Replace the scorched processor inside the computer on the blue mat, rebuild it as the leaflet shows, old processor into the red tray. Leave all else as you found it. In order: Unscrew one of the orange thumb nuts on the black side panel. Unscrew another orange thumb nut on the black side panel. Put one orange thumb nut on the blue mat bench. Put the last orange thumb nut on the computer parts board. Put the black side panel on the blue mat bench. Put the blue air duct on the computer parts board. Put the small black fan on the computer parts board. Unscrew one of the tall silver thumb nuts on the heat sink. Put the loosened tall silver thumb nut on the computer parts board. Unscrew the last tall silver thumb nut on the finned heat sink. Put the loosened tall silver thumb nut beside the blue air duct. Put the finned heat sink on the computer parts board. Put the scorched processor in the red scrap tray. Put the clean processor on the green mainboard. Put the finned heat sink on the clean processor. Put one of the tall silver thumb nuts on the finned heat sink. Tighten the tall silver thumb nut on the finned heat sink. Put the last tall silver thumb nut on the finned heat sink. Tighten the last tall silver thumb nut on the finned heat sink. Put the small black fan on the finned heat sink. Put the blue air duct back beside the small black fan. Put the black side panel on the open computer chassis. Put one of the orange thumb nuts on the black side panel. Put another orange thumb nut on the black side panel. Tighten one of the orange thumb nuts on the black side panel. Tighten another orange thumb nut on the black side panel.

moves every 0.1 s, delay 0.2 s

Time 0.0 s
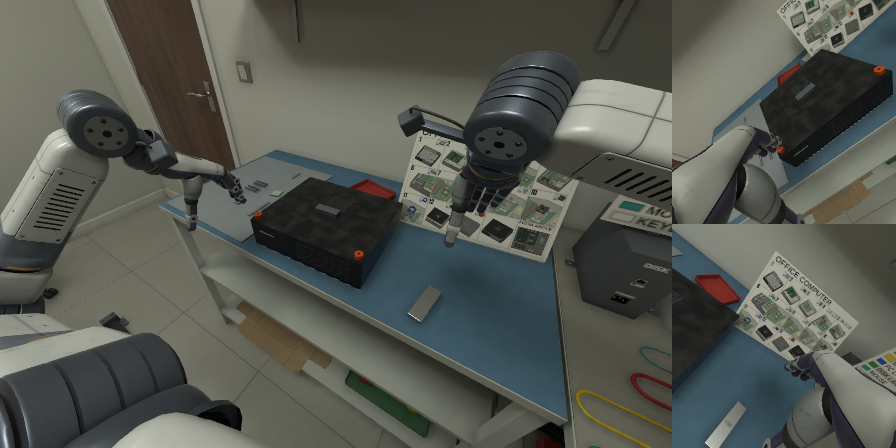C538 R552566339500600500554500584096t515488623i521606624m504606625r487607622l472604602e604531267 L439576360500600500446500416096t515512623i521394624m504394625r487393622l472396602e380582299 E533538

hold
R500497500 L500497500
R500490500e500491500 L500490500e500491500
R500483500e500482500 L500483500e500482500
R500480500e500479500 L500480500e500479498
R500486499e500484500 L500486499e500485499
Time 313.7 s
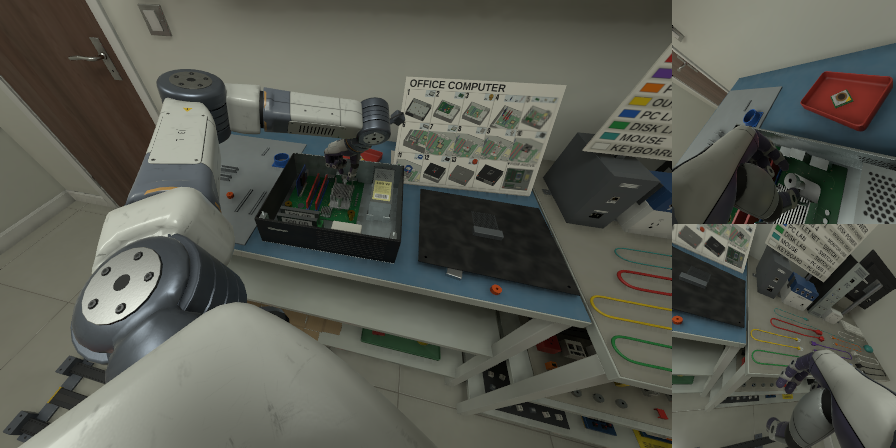C548 R614584253500600500571500571037t515520624i524573625m506573625r490540566l478539560e616545155 L507611401501600501568500427013t515473624i515433626m507456574r490460566l478461560e444548361 E545548

L501506499499461501500
L500509499t500495500i500506500
L499508499t500496500i500502500
Lt500498500i500501499
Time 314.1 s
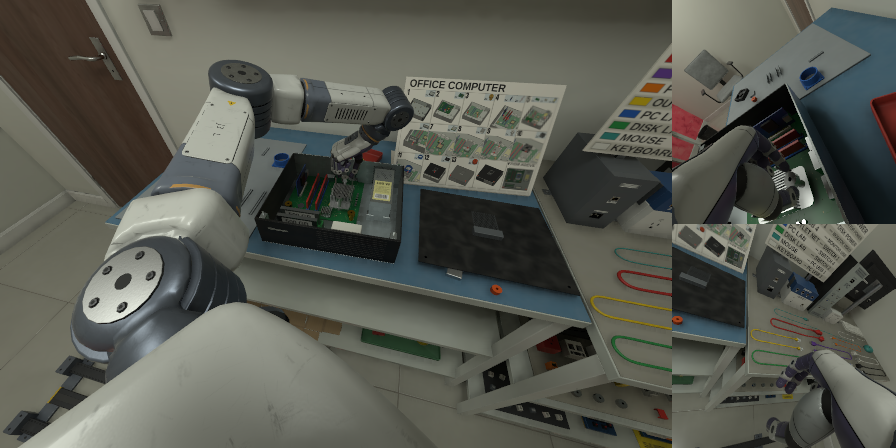C548 R614584253500600500571500571037t515520624i524573625m506573625r490540566l478539560e616545155 L507612401500600501600500496008t515470624i515437626m507456574r490460566l478461560e461546363 E545548

L501501500500500500500t501495498i501506498r500500499l501500499
Lt501490496i502512496m500500497r500500497l501499497
Lt501486495i502516495
Lm500500497r500500497l501500497
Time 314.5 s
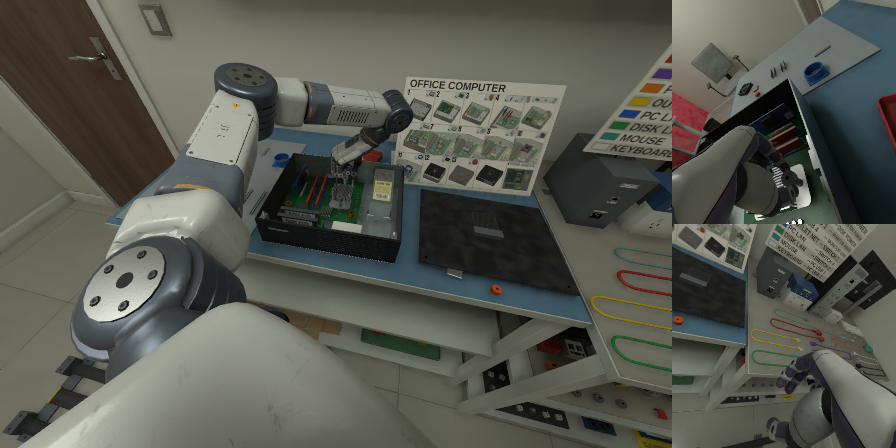C548 R614584253500600500571500571037t515520624i524573625m506573625r490540566l478539560e616546155 L507614401500600500600500498006t515468625i515437625m507456574r490460566l478461560e462547363 E545548

Lm500500497r500500497l501500498
Lm500500497l501500498
Lm500500497r500500497l500500498
Lm500500497l500500498
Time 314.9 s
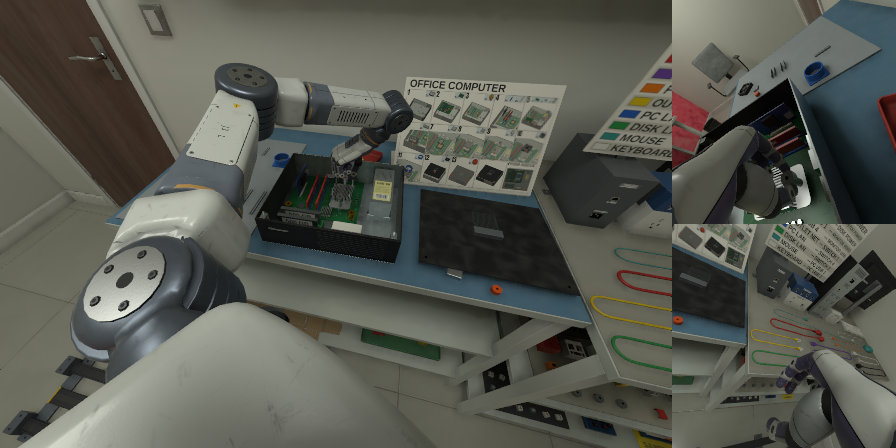C548 R614584253500600500571500571037t515520624i524573625m506573625r490540566l478539560e616546155 L507614401500600500600500498005t515467624i515439625m507456570r490460562l479461556e463548363 E545548

L500500500m500500497r500499497l500500498
L500500500500509500500
L500500501500532499500m500500497r500499498l500499498e481491498
L500500501500553499500
L500500500500563500500
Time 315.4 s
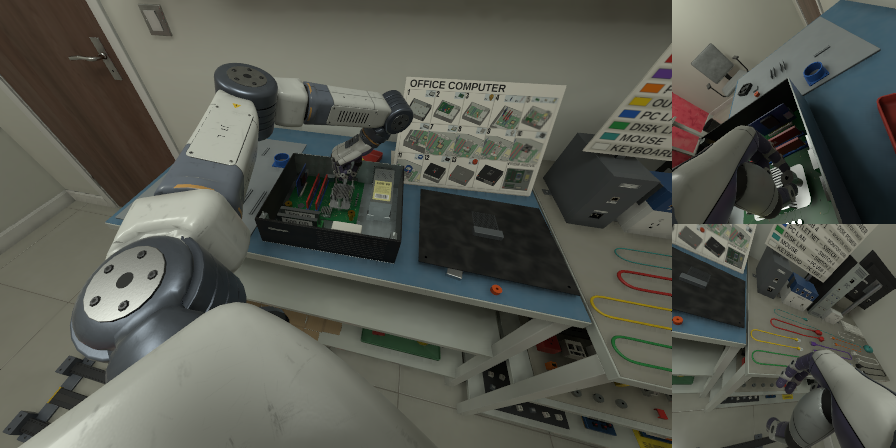C548 R614584253500600500571500571037t515520624i524573625m506573625r490540566l478539560e616546155 L507614401500600500600500495005t515467624i515439625m507456566r490460559l479461553e462547363 E545548

L500500500500564500500t502487496m500499498r500499499l500499499e450498491
L500501500500566500500
L500500500500566499500
L500500499500566499500r500499499e440513478
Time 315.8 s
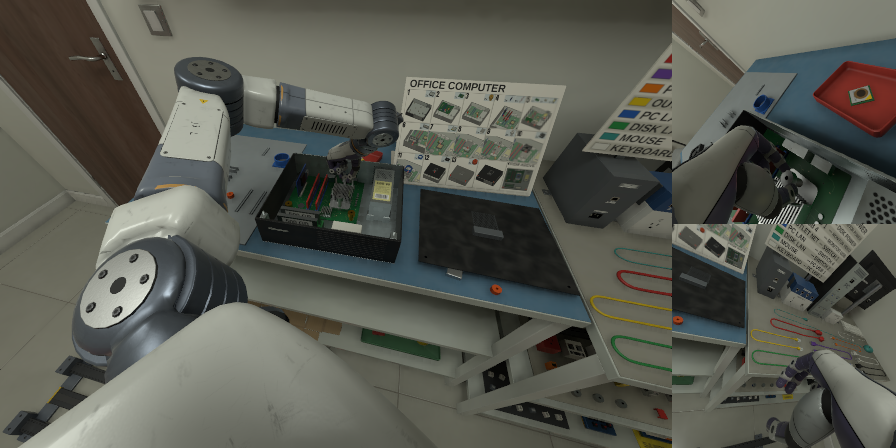C548 R614584253500600500571500571037t515520624i524573625m506573625r490540566l478539560e616546155 L507614401500600500568500426005t515467624i515439625m507455564r490459557l478459552e447545361 E545548

L500500500500563499500
L501500500501558499500
L500500499501551499500
L500500500500547499500
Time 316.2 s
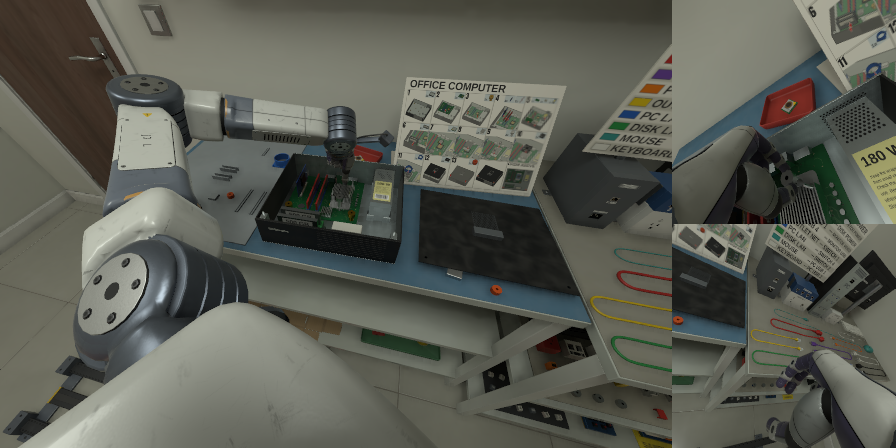C548 R614584253500600500571500571037t515520624i524573625m506573625r490540566l478539560e616546155 L507615401500600499485499401005t515467624i515439625m507455563r490458556l478459551e425549353 E545548

L500501500500543499500
L500501500500540500500
L500500500500540500500
L500500500500541500500
